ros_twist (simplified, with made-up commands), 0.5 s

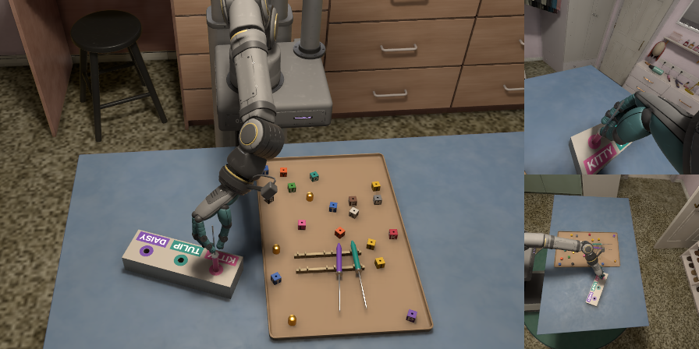R 651 -115 954, 34 5 -94, 17 -99 0, 2, tips 13 32 104, 20 47 105, 6 47 105. Base. Camera 1356 -87 1852, -70 6 -71, 8 100 0

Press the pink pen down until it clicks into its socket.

twist: {linear: {x: 0.000, y: -0.001, z: -0.031}, angular: {x: 0.00, y: 0.00, z: 0.00}}
gripper: {position: 0.003}
thumb: {thumb_x: 0.000, thumb_y: 0.000, thumb_z: 0.000}
index: {index_x: -0.002, index_y: 0.000, index_z: 0.000}
middle: {middle_x: 0.000, middle_y: 0.000, middle_z: 0.000}
cmd_vel: {linear: {x: 0.000, y: 0.000}, angular: {z: 0.000}}
